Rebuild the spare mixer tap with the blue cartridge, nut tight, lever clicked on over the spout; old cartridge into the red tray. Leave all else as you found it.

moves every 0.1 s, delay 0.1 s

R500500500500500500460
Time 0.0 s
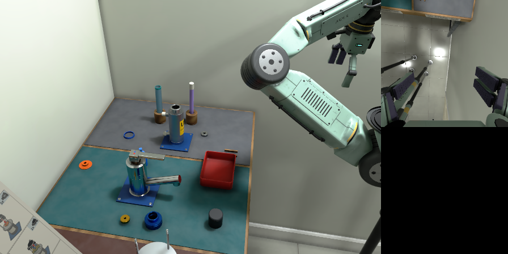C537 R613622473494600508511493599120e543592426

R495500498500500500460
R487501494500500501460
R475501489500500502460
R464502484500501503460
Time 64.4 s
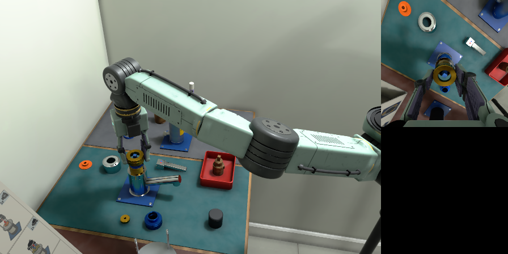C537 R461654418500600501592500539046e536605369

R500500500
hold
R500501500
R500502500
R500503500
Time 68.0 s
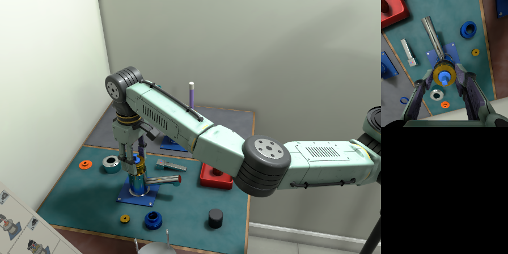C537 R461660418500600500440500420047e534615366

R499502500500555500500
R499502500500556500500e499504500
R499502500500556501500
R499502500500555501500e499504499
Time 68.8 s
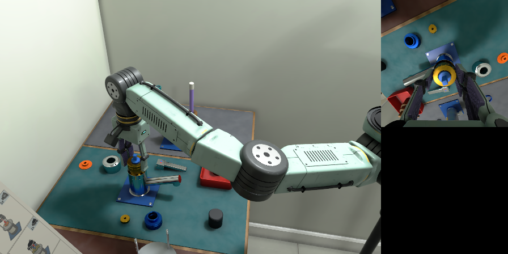C537 R461660418500600500416500554047e533618366

R500502500500556500500
R500502500500556500500
R500502500501557500500e500503499
R500502500501552500500
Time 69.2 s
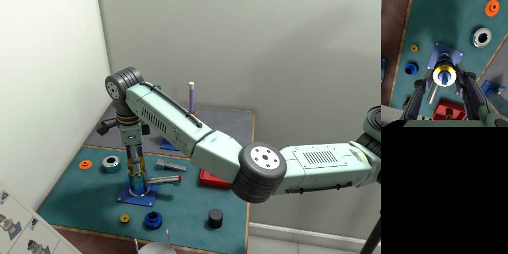C537 R461660418500600500481500598047e532619366

R500501500500534500500
R500501500500513500500
hold
hold
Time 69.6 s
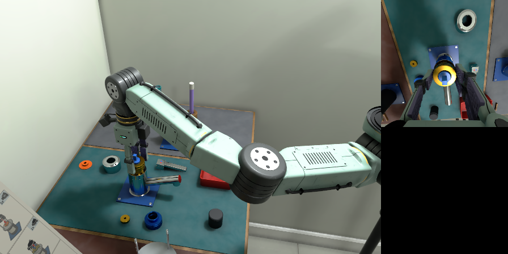C537 R461660418500600500530500596047e532620366

R500502500500500500510
R500502500500496500509
R500501500500476500500e501498499
R500499500500455500500
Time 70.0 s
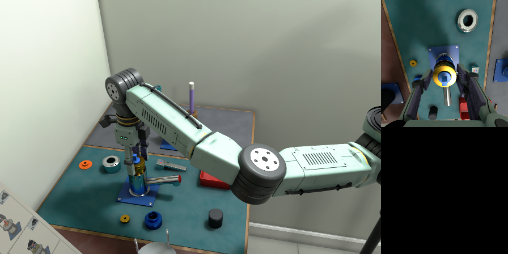C537 R461661418500600500524500597056e532620366

R500499500500445500500e501496500
R500500500500443500500
R500500500500441500500e501496500
R500500500500441500500
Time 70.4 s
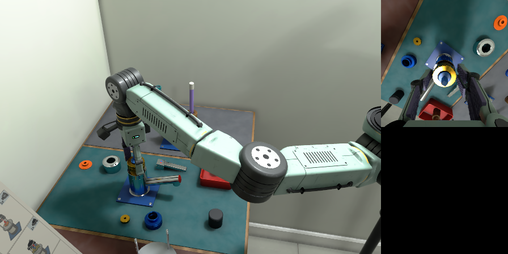C537 R461660418500600500458500591056e533619366

R500500500500443500500e501496500
R500500500501442500500
R500500500501443500500e501495499
R500500500501442499500
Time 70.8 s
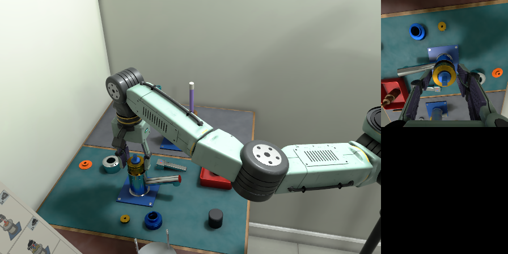C537 R461660418499600501402499518056e533618366

R500500500500443499500e501495501
R500500500500443499500
R500500500500443500500e501495500
R500500500500442500500
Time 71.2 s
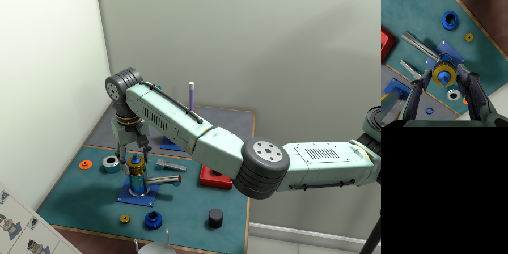C537 R461660418500600501420501440056e533616366

R500500500500442500500e501495500
R500500500500443499500
R500500500500442499500e502494501
R500500500500443500500
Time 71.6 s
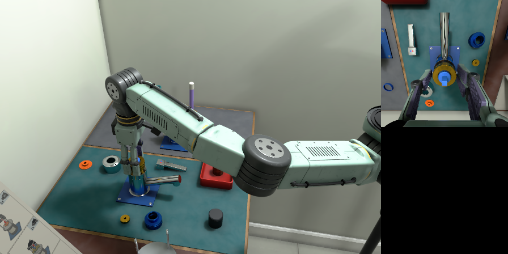C537 R461660418500600500492500400056e534614366

R500499500500443500500e502492501
R500500500500442500500
R500500500500442500500
R500500500500441500500e502494500
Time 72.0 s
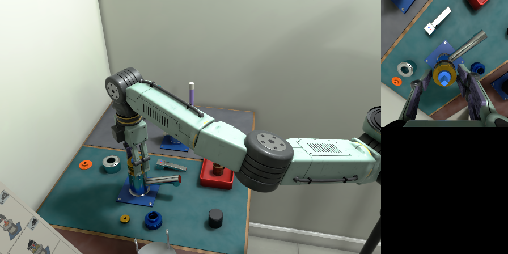C537 R461660418500600500567500426056e534611367

R500500499500442500500
R500500500500443500500e503492501
R500501500501441500500
R500500500500446500500e502493502
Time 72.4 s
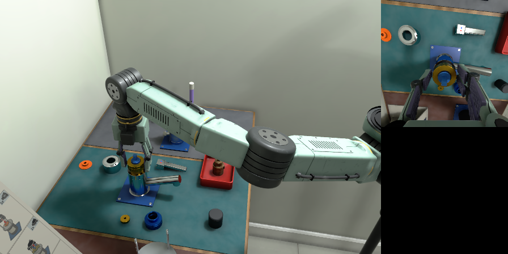C537 R461661418500600500600500490056e535609367

R500499500500465500500
R500499500500487500500
hold
hold
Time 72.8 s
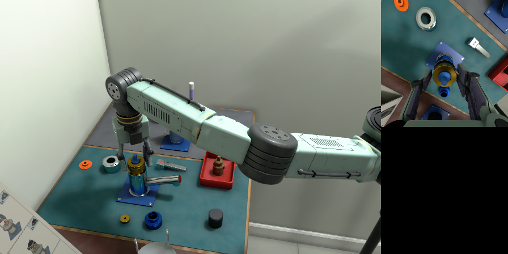C537 R461660418500600500591500542056e536607367

R500500500500501500488
R500500500500505500500
R500500500500524500500
R500500500500544500500e498505499
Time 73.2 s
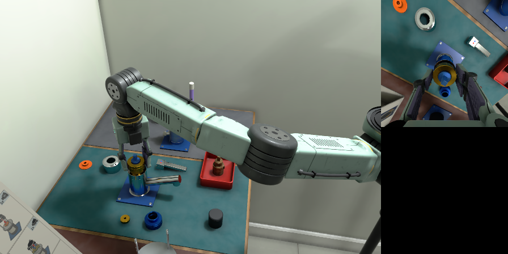C537 R461660418500600500594500535047e536607367

R500501500500555500500
R500501500500557500500e498506499
R500501500500558500500
R500501500500558500500e499505499
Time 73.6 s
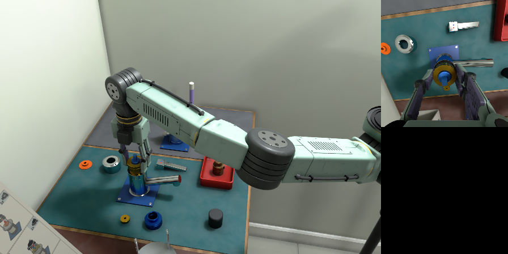C537 R461660418500600500595500469047e535610367

R500501500500557500500
R500501500500558501500
R500501500500559501500e499506498
R500501500500559500500
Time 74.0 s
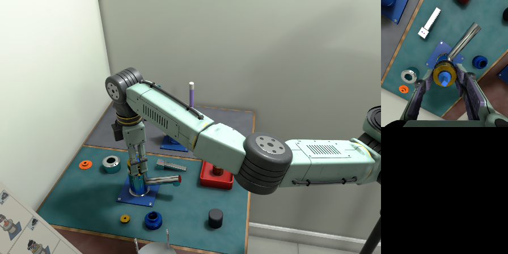C537 R461660418500600500531500405047e534613366

R500500500500557500500e499504500
R500500500500557500500
R500500500500558501500e499504499
R500500500500558500500
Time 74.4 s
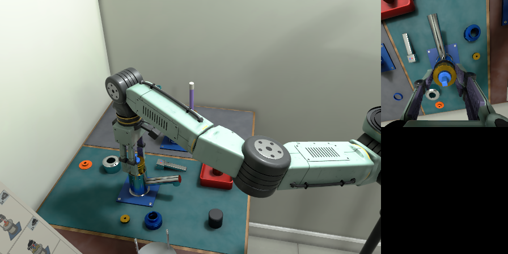C537 R461661418500600500450500413047e534615366

R500500500500557500500e499504500
R499500500500559501500
R499500500500559501500e500502499
R499501500500558500500
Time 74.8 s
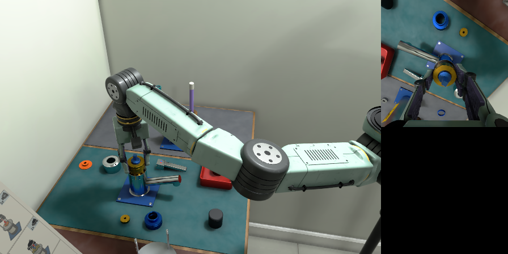C537 R461661418500600501402500479047e533617366

R499501500500557500500e500502500
R499500500500557501500
R499500500500558501500e500502499
R499500500500558501500
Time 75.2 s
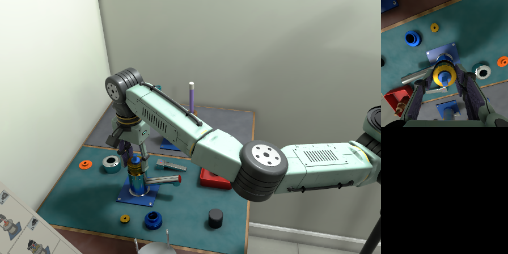C537 R461661418500600500419500559047e533618366

R499501500501557501500e499504499
R499501500501559501500
R499500500500558501500e500502499
R500500500500554501500
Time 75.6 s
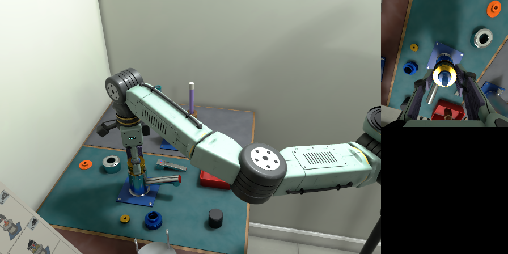C537 R461661418500600500488500599047e532620366

R500500500500536500500
hold
R500500500500502500500
hold
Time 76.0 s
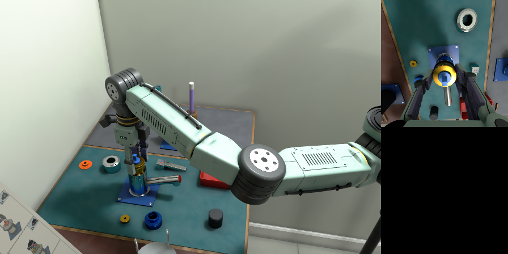C537 R461661418500600500529500596047e532621366

R500500500500500500509
hold
R500500500500496500500
R500500500500476500500e502496499
R500500500500455500500
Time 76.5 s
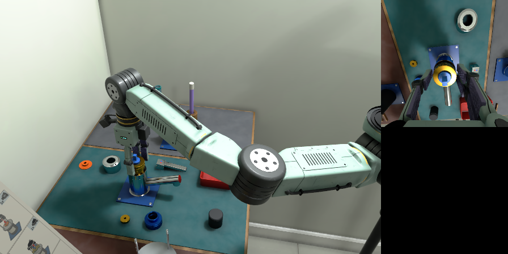C537 R461661418500600500528500596056e532621366

R500500500500445500500e502495499
R500500501501443500500
R500500500500443500500
R500500500500442500500e500497500
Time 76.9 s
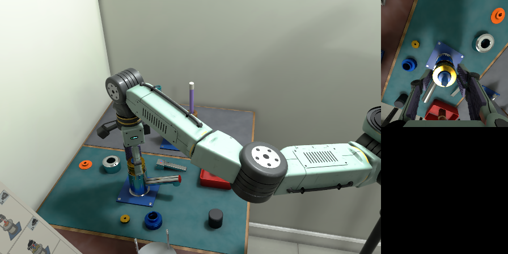C537 R461661418500600500468500595056e533619366

R500501500500443499500
R500500500500443500500e501496500
R500500500500442500500
R500499500500442500500e502494500
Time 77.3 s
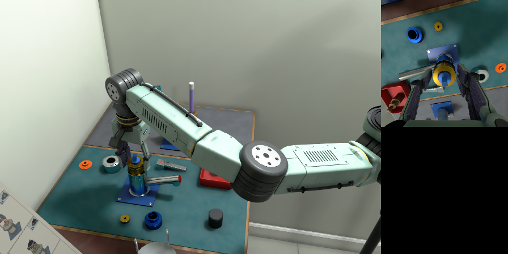C537 R461661418500600500404500529056e533618366

R500500500501442499500
R500500499500443500500
R500500500500442500500e501496500
R500500500500443500500
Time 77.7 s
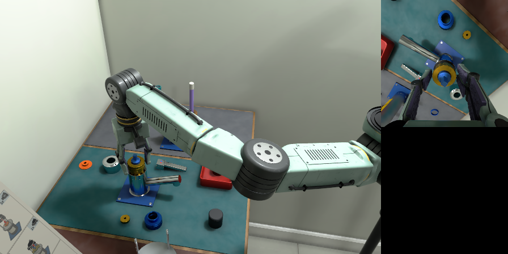C537 R461661418500600501410500457056e533617366

R500500500501443500500e501494500
R500500500501443500500
R500499500500442499500e501493502
R500500500500443499500
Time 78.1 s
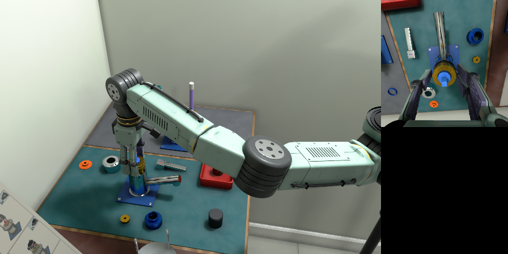C537 R461661418499600501481501402056e534614366

R500500500500442500500e501494501
R500500500500443500500
R500500500500441500500e502493501
R500500500500442500500
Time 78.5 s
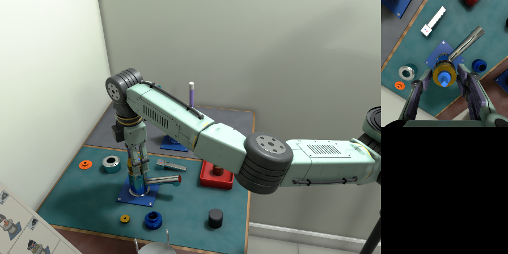C537 R461661418500600500560500420056e534612366

R500500500500442500500e502492501
R500500500501443500500
R500500500501443500500e501493501
R500500499500447499500
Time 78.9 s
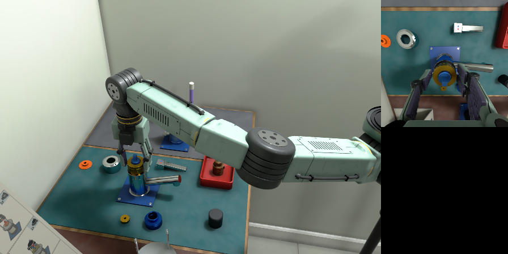C537 R461661418500600501600500491056e535609367

R500499500500466500500
R500500500500487500500
hold
hold
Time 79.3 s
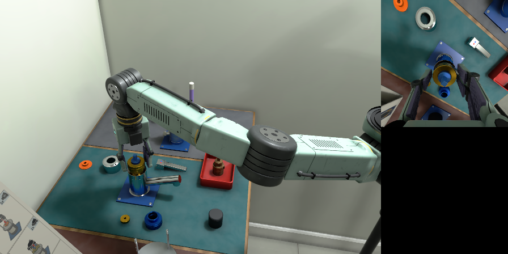C537 R461661418500600501591500541056e535608367

R500500500500501500488
R500500500500505500500
R500500500500524500500e500501500
R500500500500544500500
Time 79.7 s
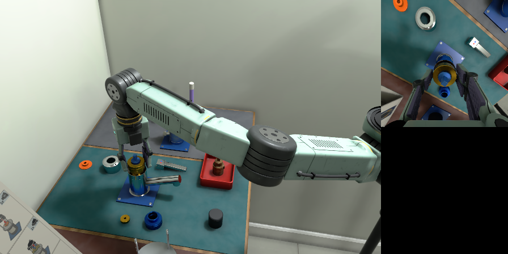C537 R461661418500600501592500539048e535608367

R500500500500555500500e499505499
R500500500500558501500
R500500500500559501500
R500500500500558501500e499505498
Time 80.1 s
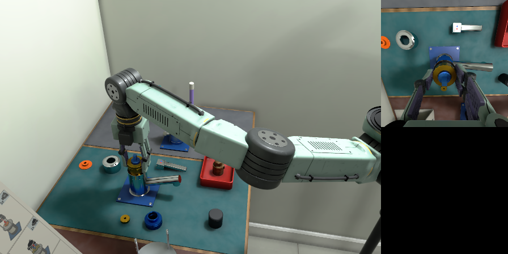C537 R461661418500600501595500469047e535610367

R500501500500557500500
R500501500500557500500e499506499
R500501500500559501500
R500501500500559501500e500504498
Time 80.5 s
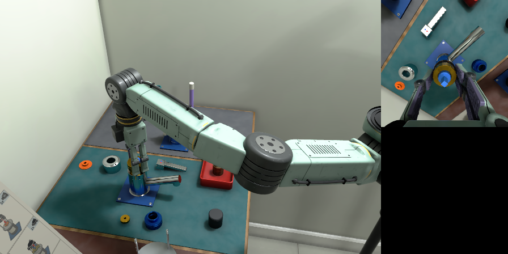C537 R461661418500600500541500409047e534613366

R500501500500558500500
R500501500500557500500e498505500
R500501500500558500500
R500501500500559500500e500503499
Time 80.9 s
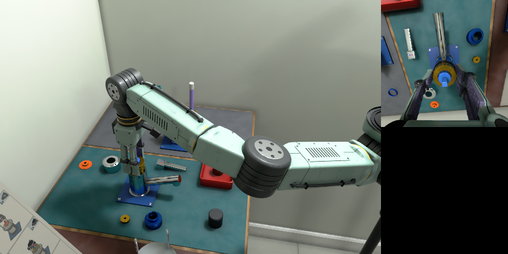C537 R461661418500600500461500408047e534615366

R499501500500559500500
R499501500500558500500
R499501500500557500500e501503499
R500501500500558501500
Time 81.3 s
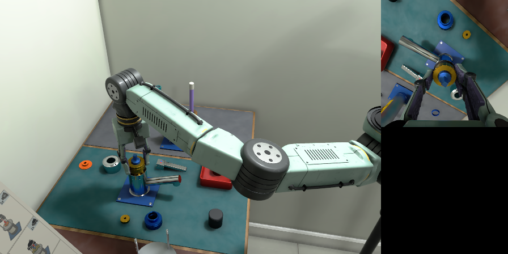C537 R461661418500600500405500468047e533617366

R499501500500558501500
R499500500500559500500e500504500
R499500500500558500500
R499500500500558500500e500502500
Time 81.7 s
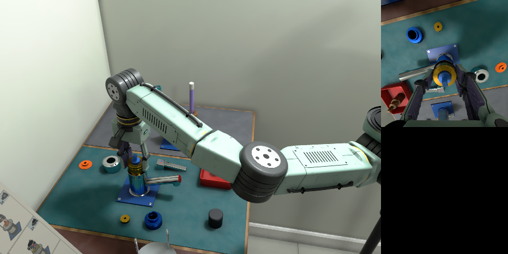C537 R461661418500600500408500540047e533619366

R500500500500559500500
R500500500500558501500e500501499
R500500500500559501500
R500500500500555500500e500501500
